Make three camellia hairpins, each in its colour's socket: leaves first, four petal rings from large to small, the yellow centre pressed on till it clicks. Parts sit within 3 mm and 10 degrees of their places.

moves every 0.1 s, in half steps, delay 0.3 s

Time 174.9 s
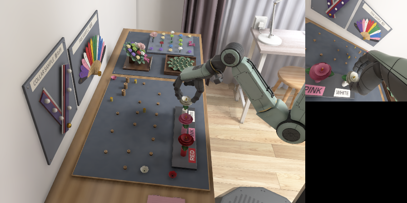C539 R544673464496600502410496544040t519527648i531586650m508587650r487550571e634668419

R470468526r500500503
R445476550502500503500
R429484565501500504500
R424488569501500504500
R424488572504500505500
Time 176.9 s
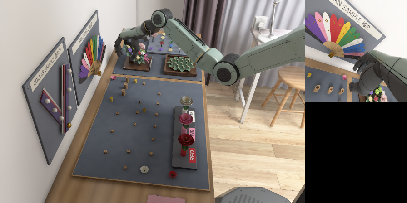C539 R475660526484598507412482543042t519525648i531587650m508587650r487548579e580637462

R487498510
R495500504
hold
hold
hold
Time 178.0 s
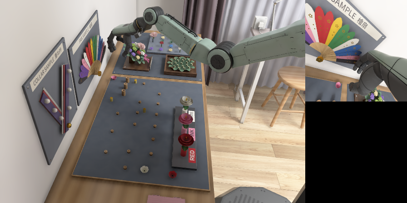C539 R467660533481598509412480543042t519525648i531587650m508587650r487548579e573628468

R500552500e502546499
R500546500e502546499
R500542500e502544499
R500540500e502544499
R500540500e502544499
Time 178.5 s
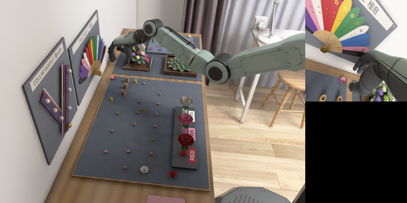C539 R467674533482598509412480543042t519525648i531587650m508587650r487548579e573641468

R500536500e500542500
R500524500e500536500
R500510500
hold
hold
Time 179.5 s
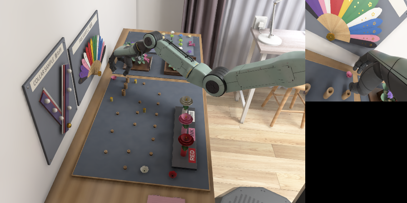C539 R467687533482598509412480543042t519525648i531587650m508587650r487548579e573655468

R476516501t500500501i500499500m500499500r500500501
R478518502499500498500r500500501
R481520502498500494500
R487520503496500488500m500501500
R492522503493500485500
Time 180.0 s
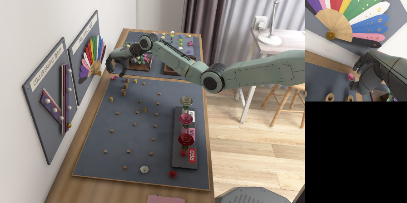C539 R462690533482598508412480543037t520529648i531585649m508585649r487548578e570651469

R495516504493500488500
R498508501494500489500t500500499
R500504500
hold
hold
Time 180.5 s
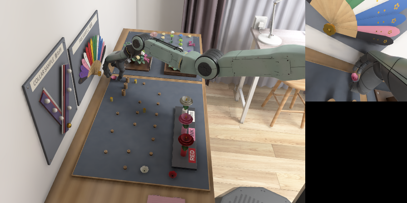C539 R460696534492600503410491543040t519526649i531585650m508586650r487548580e563636472

R500500500
hold
Rt500501500i500499500m500498500
Rt500504500i500495500m500495500
Rt500508500i500492500m500492500
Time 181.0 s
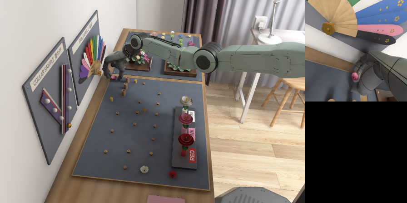C539 R460697534495600502410494544040t519526648i531585650m508586650r487548580e561631473

Rt500510500i500490500m500490500
Rt500510500i500490500m500490500
Rt500505500i500495500m500499500
Rt500501499i500500499m500499499
Rt501505498i499499499m500497498r500500497
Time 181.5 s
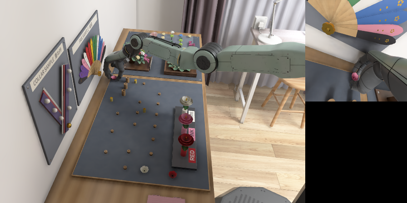C539 R460697534495600502410494544025t519533648i531578650m508578650r487548580e561632473

Rr500500496
Rt501507499i499496500m500496499
Rt500506499i500496499r500500497
Rr500500497
Rr500500497
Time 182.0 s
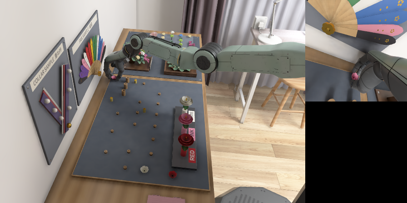C539 R460697534495600502410494544023t520534648i531576650m508576650r487549577e561632473

R500498500r500501497
R506492498
R514486495502500503500r500501497
R518484491504500505500
R521480488503500508500
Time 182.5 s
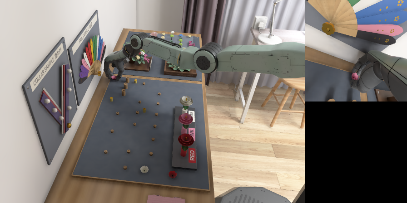C539 R460697534495600502410494544022t520534649i531575650m508576650r487549572e561632473

R523478490505500509500
R523474490505500509500
R517470492505500509500
R509478495502500506500
hold
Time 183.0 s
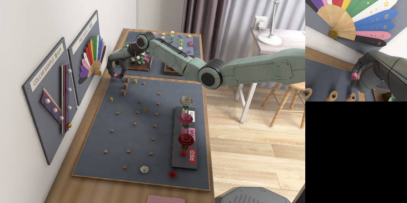C539 R464692532489599506411488543022t520534649i531575650m508576650r487550570e569649469

hold
hold
hold
R500492500e500492500
R500480500e500480500
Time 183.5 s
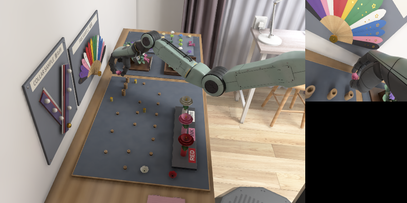C539 R466687531484598508411483543022t520534649i531575650m508576650r487550570e572654467

R500468500e500468500
R500456500e500460500
R500450500e498458501
R500454500e500460500
R500462500e500462500
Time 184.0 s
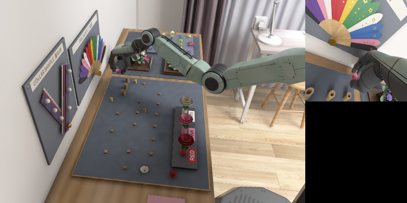C539 R466683531484598507411483543022t520534649i531575650m508576650r487550570e572650467

R500462500e500462500
R500462500e500462500
R500464500e500462500
R500462500e500462500
R500462500e500462500
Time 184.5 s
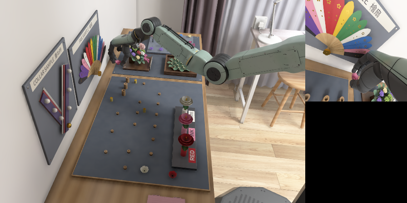C539 R466671531484599507411483543022t520534649i531575650m508576650r487550570e571639467

R500462500e500462500
R500464500e502462499
R500466500e502462499
R500474500e502466499
Re502480499
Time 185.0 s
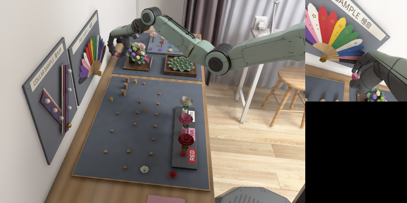C539 R466660531484599507411483543022t520534649i531575650m508576650r487550570e571628467

hold
hold
hold
hold
R515498481
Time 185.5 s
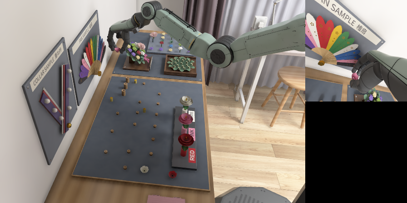C539 R466655531484599507411483543022t520534649i531575650m508576650r487550570e572621467

R532502460499498498500
R546506442
R555506430499496498500
R561510422499496496500
R562508419498496494500
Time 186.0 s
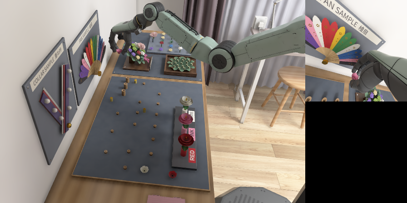C539 R470655526485599507411483543022t520534649i531575650m508576650r487550570e574627464

R565510417496496495500
R566510419496496495500
R565510417496496495500
R565508417499494496500
R565510417498494494500
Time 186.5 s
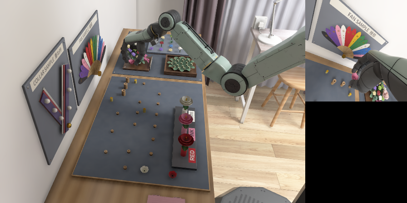C539 R486657506486599506410485540022t520534649i531575650m508576650r487550569e587644451

R565510417496496495500
R566510419496496495500
R566510419
R565508417496496495500
R565510417498494494500
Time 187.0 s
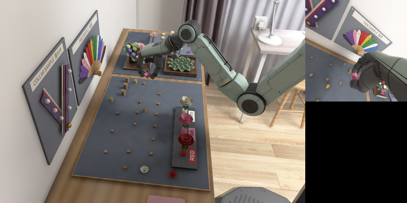C539 R504660483489599505408488537022t520534649i531575650m508576650r487550569e602655438

R565510417498496494500
R565510417496496495500
R564510420
R562508424498496497500
R553508434499496496500
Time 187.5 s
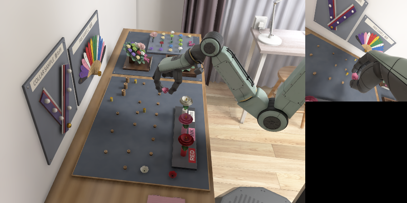C539 R522662460492600503406491533022t520534649i531575650m508576650r487550569e618662426

R541506448499496496500
R527504464498498497500
R516504478
R508502491499498498500
R503500498499498498500
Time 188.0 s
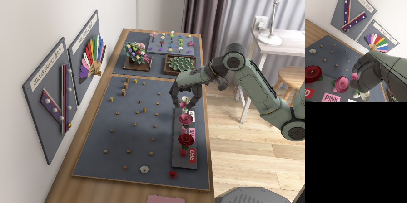C539 R538664441494600503405493530022t520534649i531575650m508576650r487550569e635664418

hold
hold
hold
R501506492
R503512485
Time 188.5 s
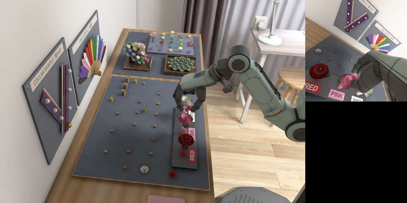C539 R540664438495600502405495530022t520534649i531575650m508576650r487550569e637664417

R504516489
R500516497
R498516501
R497512502
R497510502
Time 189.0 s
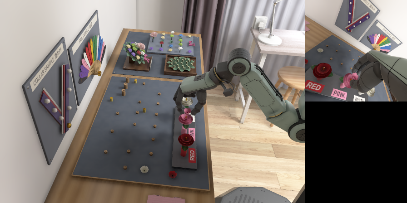C539 R541666436495600501405495530022t520534649i531575650m508576650r487550569e640664417

R497510502
R500508500
R502506499
hold
hold
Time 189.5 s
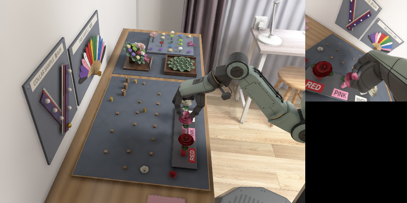C539 R540670437495600501405495530022t520534649i531575650m508576650r487550569e642664416

Rt500505499i499498500m500497499r500501500
Rt500502500i500499500m500499500
Rt500499500i500500499m500501500r500499500
Ri500501500r500499500
Rt500499500m500501500
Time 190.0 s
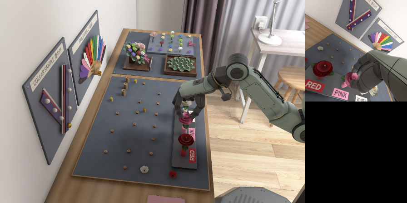C539 R540671437495600501405495530022t520534649i531575650m508576650r487550569e643664416

Rt500499500i500502500m500501500
Rt500497500i500503500m500504500
Rt500493500i500508500m500509500r500500503
Rt500495500m500507500r500499506
Rt500498500r500499507
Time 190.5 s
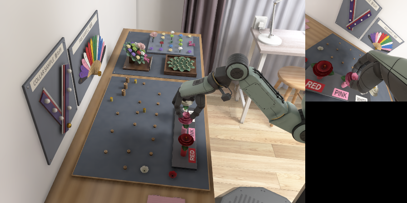C539 R540671437495600501405495530026t519532649i531576650m508577650r487550569e643664416

Rr500499506
Rr500500504
R500498500
R498484491500498500500
R494470476500496500500r500500501
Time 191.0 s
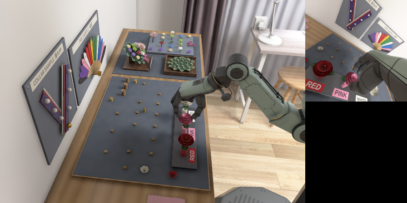C539 R540671437495600501405495530039t519527649i531584650m508585650r487548577e643664416

R485470448500490500500
R478478419499486498500
R475484406499484498500
R474490401499482498500
R474498401500482500500
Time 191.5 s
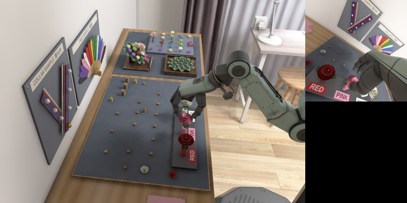C539 R539666431495600501404495526038t519527649i531584650m508585650r487548580e639664417

R475510403500482500500
R477532412497482500500
R480552425497484500500
R486572445497484500500
R490582465497484500500
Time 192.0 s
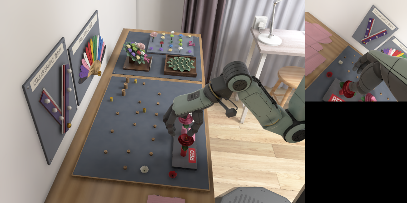C539 R532664406496600502401495512038t519527649i531584650m508585650r487548580e630664416

R495574481497488500500
R499560493498490501500
R500540500498494501500
R500524500498496501500
R500510500
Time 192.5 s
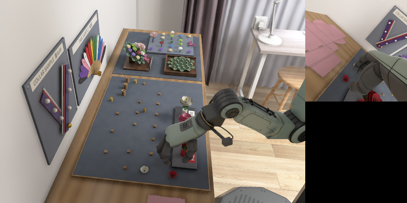C539 R528683389497600500400497496038t519527649i531584650m508585650r487548580e634664416

hold
hold
hold
hold
R495510494
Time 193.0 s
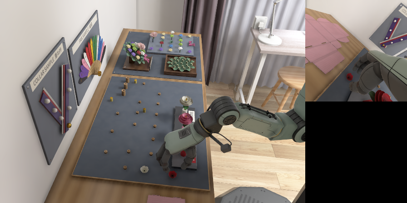C539 R528689389496600499400496492038t519527649i531584650m508585650r487548580e637664417

R492518486
R493526488
R496530495
R499524498
R500516500
hold
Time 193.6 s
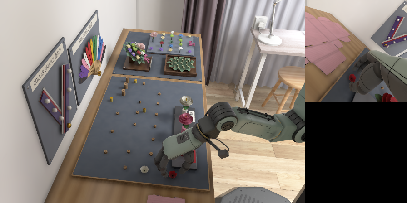C539 R527694387496600500400496492038t519527649i531584650m508585650r487548580e637664417

hold
R500500500
hold
Rt500502500i500497500m500498500
Rt500506500i500494500m500494500
Rt500509500i500491500m500491500
Rt500511500i500490500m500490500
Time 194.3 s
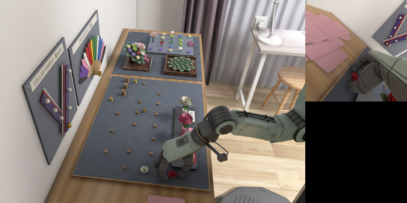C539 R527697387496600499400496492038t519527649i531584650m508585650r487548580e638664417

Rt500504500i500494500m500494500
Rt500502499i499499499m500499499
Rt501506498i499498499m500498498r500500497
Rt501508498i499498499r500500496
Rt501508498i500496499m500496499
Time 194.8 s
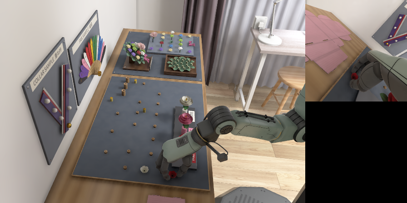C539 R527696387496600499400496492023t519534650i531575651m508576651r487548580e638664417

Rr500500497
Rr500500497
hold
Rr500501497
R500496500
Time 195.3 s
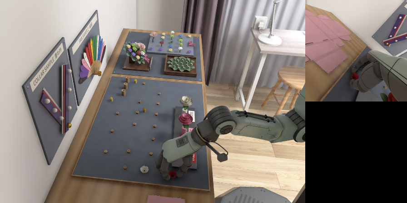C539 R527697387496600499400496492022t519535649i531576650m508577650r487549575e638664417

R501478502r500501497
R501456504
R507432515500502500500r500501498
R514416527502504499500
R519412541
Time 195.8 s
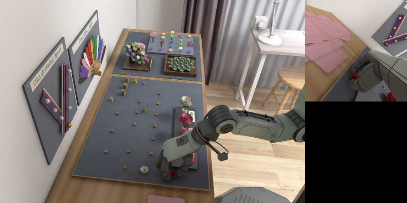C539 R527695387496600499400496492022t519535649i531576650m508577650r487550571e638664417

R525418552500502500500
R528428559499504498500
R529436561
R526448556502502499500
R521466547502502499500
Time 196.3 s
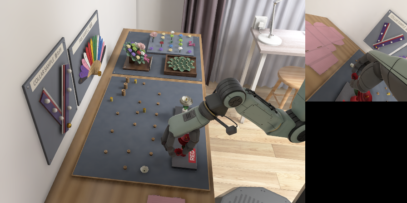C539 R531673396495600499400495494022t519535649i531576650m508577650r487551569e634664416

R514488532
R508504517
R503506508
hold
R500500500
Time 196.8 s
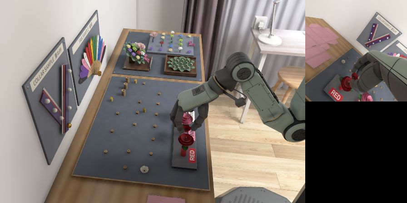C539 R537662409496600499400496496022t519535649i531576650m508577650r487551569e633664417

hold
hold
R502508496
R504518495
R502524496
R500528500
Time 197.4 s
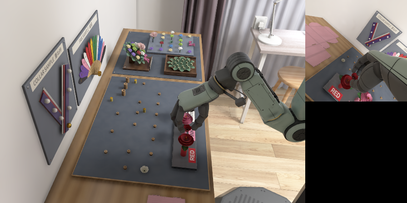C539 R538663410496600499400496496022t519535649i531576650m508577650r487551569e634664417

R498522501
R497514502
R497510502
R497510502
R500508500
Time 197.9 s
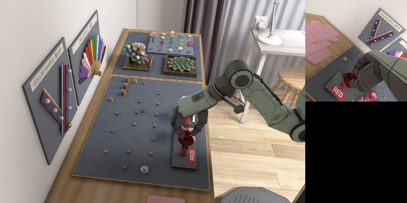C539 R538669409497600499400497496022t519535649i531576650m508577650r487551569e639664417

R502506499
hold
hold
Rt501505499m500497499
Rt500502500i500499500m500499500
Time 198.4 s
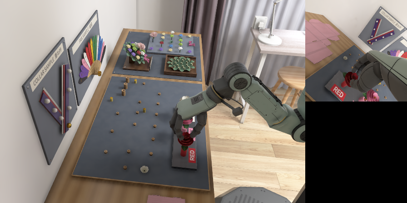C539 R538671410496600499400496496022t519535649i531576650m508577650r487551569e640664417

Rt500499500i500501500m500501500
hold
Rt500499500i500501500m500501500
Ri500501500m500501500
Rt500497500i500503500m500504500
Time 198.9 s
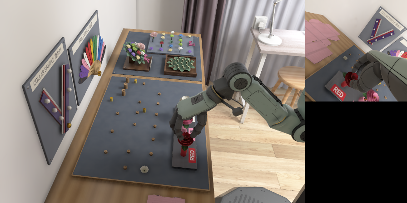C539 R538671410496600500400496496024t519534649i531576650m508577650r487551569e640664417

Rt500494500i500508500m500508500r500499503
Rm500506500r500499506
Rt500497500i499504500r500498507
Rr500499506
Rr500499504
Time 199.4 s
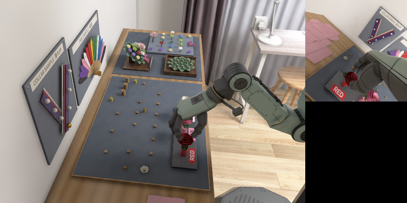C539 R538671410496600500400496496035t519529649i531582650m508584650r487550571e640664417

R500496500r500500503
R499482498
R491468495
R462474484
R434494470
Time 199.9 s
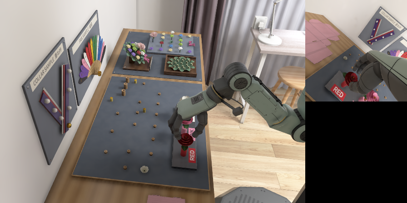C539 R538670410497600499400496496039t519527649i531585650m508585650r487548579e640664417

R421516463
R419530464
R422538464
R427544465
R437552471
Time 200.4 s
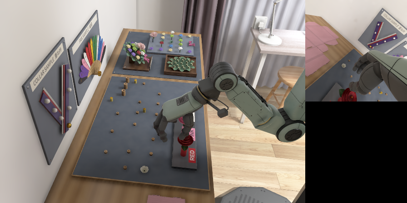C539 R525668404497600500400497496039t519527649i531585650m508585650r487548579e625663416

R446558476
R464556483
R480548490
R492534496
R500522500
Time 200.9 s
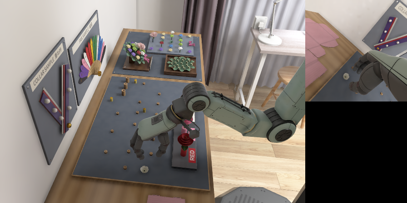C539 R505682395498600500400498496039t519527649i531585650m508585650r487548579e614661413

R500512500
R500504500
hold
hold
hold
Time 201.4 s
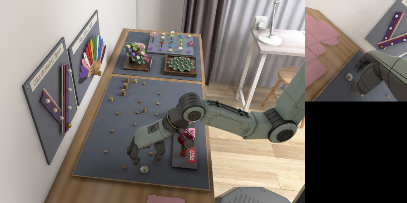C539 R503689394497600500400497496039t519527649i531585650m508585650r487548579e615662413

R495508494
R492518486
R493526488
R496530495
R500524500
R500516500
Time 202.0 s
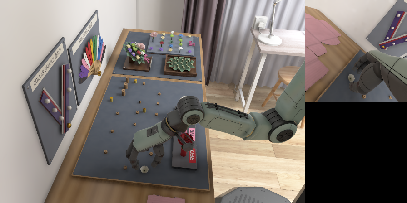C539 R502692392497600500400497496039t519527649i531585650m508585650r487548579e615661413

hold
hold
hold
Rt500504500i500495500m500495500
Rt500508500i500492500m500492500
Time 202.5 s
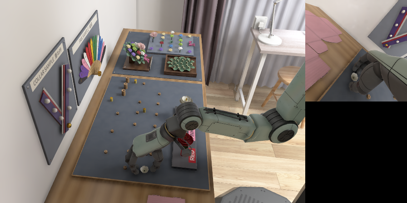C539 R502696392496600500400496496039t519527649i531585650m508585650r487548579e616662413

Rt500511500i500489500m500489500
Rt500511500i500493500m500493500
Rt500501499i500498499m500498499
Rt501505498i500497499m500497498r500500499
Rt501507497i499496498r500500496
hold
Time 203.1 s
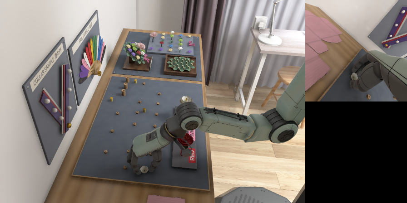C539 R502696392496600500400496496024t519534650i531576651m508577651r487548579e616662413

Rt501508499i499496499m499496499r500500496
Rt501507499r500500497
Rr500500497
Rr500501497
hold
